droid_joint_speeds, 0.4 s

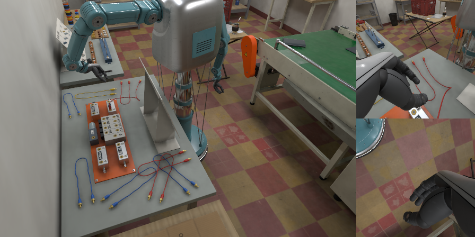R joints -14 19 -17 34 5 -24 13, -21 -416 604, -68 -22 -70, 73 -11 -67, 25, tips 15 27 124, 21 67 125, 4 67 126. L joints 20 105 -87 82 -6 68 80, 104 517 1032, -40 -43 -81, -79 60 7, 14, tips 15 -26 124, 15 -67 125, 6 -43 74. Torso joints 470. Base. Camera -1089 941 1795, 58 -47 -67, -63 -78 2

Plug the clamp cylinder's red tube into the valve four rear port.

[0.00, 0.00, 0.00, 0.00, 0.00, 0.00, 0.00, 0.74, 0.000, 0.000, 0.000, 0.000, 0.000, 0.000, 0.000, 0.000, 0.000, 0.04, 0.07, 0.20, 0.38, -0.38, -0.39, -0.26, 0.86, 0.000, 0.000, 0.000, 0.000, 0.000, 0.000, 0.000, 0.000, 0.000, 0.000, 0.000, 0.000, 0.000]
